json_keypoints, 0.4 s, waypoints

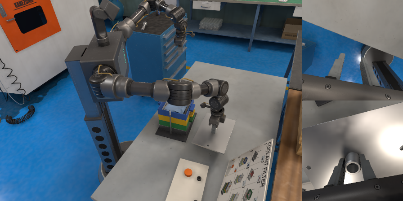R 635 -272 119, 0 1 -100, 48 88 1, 32. L 500 359 277, 0 0 -100, -35 -94 0, 35. Base. Camera 379 -1093 1041, -8 76 -64, 100 2 -9
{"right": {"points": [634.6, -272.8, 239.2, 622.3, -294.7, 119.1, 647.0, -249.4, 119.4]}, "left": {"points": [500.0, 359.3, 396.7, 489.9, 333.3, 276.7, 509.2, 385.3, 276.6]}, "base": [0.0, 0.0, 0.000]}

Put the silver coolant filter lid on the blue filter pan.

{"right": {"points": [613.1, -215.9, 349.4, 608.8, -224.6, 229.4, 617.1, -206.1, 229.4]}, "left": {"points": [498.9, 359.9, 396.9, 489.0, 333.8, 276.9, 508.2, 385.9, 276.9]}}
